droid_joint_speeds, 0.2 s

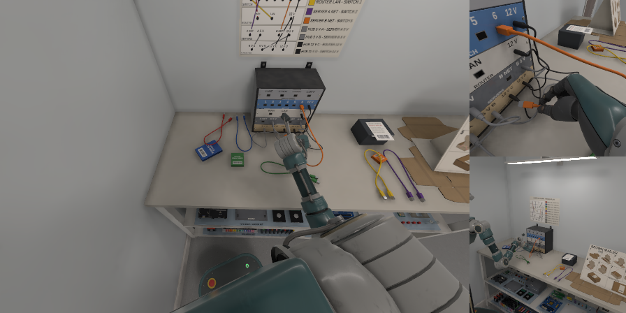R joints -3 23 11 109 -18 -82 107, 479 -453 49, 58 -11 -81, -19 -98 0, 0, tips 21 41 126, 24 57 127, 7 45 63, -10 43 56, -22 42 51. Torso joints 722. Base. Camera 119 -31 633, 53 -21 -82, -37 -93 0

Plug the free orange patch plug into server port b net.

[-0.12, -0.16, -0.12, 0.21, -0.22, -0.14, 0.11, 1.00, 0.000, 0.000, 0.000, 0.000, 0.000, 0.000, 0.000, 0.000, 0.000, 0.000, 0.000, 0.000, 0.000, 0.000, 0.000, 0.002, 0.000, 0.000, 0.00]
